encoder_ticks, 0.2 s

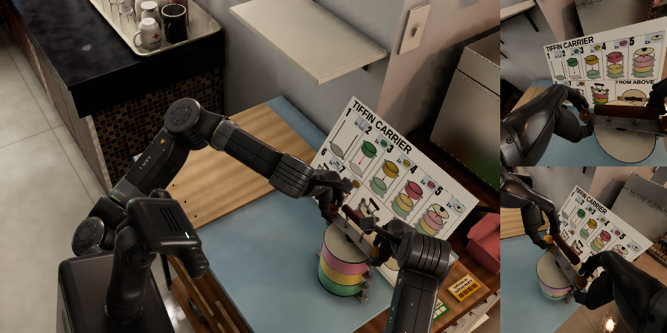R joints 119 30 -72 73 -76 77 -167, 617 -68 198, -18 23 -96, 77 63 0, 32, tips 15 23 124, 23 70 125, 7 70 125, -10 40 66, -21 39 60. L joints 136 25 -91 95 77 -97 112, 592 75 196, 19 -22 -96, -78 -63 -1, 32, tips 15 -23 124, 24 -70 126, 6 -70 126, -10 -40 66, -21 -40 59. Torso joints 116. Base. Camera 111 -484 1088, 30 62 -73, 90 -43 1
3399,2385,1229,2874,1179,2926,152,32,15,23,124,23,70,125,7,70,125,-10,40,66,-21,39,60,3591,2331,1010,3134,2924,950,3318,32,15,-23,124,24,-70,126,6,-70,126,-10,-40,66,-21,-40,59,116,0,0,2048

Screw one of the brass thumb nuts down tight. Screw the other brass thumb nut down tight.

3399,2385,1229,2875,1178,2926,153,24,15,27,124,23,66,125,7,65,125,-10,40,66,-21,39,60,3591,2331,1010,3134,2925,950,3317,22,15,-29,124,24,-64,126,6,-65,126,-10,-40,66,-21,-40,59,116,0,0,2048
